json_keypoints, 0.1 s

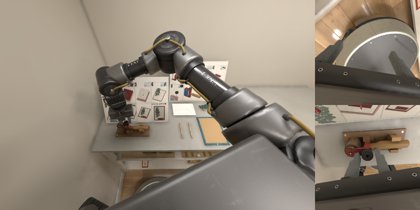R 488 17 936, 0 0 -100, -20 -98 0, 35. L 114 251 378, 12 -23 -97, 36 -89 26, 110. Head -22 49. Camera 123 -29 1446, 61 -25 -75, -37 -93 0
{"right": {"points": [487.8, 17.5, 1055.6, 493.0, 44.2, 935.5, 482.2, -9.2, 935.6]}, "left": {"points": [99.8, 278.5, 493.9, 137.4, 192.7, 394.7, 90.0, 309.0, 361.3]}, "head": [-0.381, 0.849]}

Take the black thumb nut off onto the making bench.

{"right": {"points": [487.9, 17.5, 1055.4, 505.7, 38.0, 935.4, 469.7, -2.9, 935.4]}, "left": {"points": [99.9, 278.3, 494.0, 137.6, 192.5, 394.8, 90.1, 308.8, 361.4]}}
